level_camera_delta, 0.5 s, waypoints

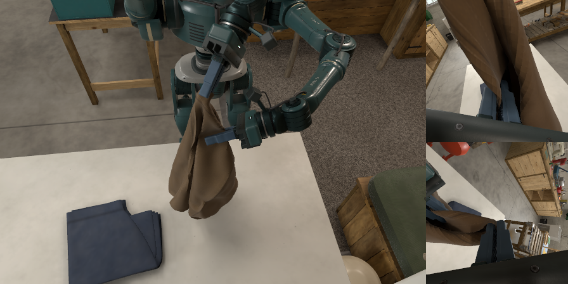R -12 470 459, -41 61 -68, -31 -79 -53, 3. L -5 624 452, -94 33 -8, 10 50 86, 5. Base. Camera 1086, 0 82 58, 100 0 0

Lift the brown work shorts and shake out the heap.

R481499507521482493499 L515478506511492503501 B500500500
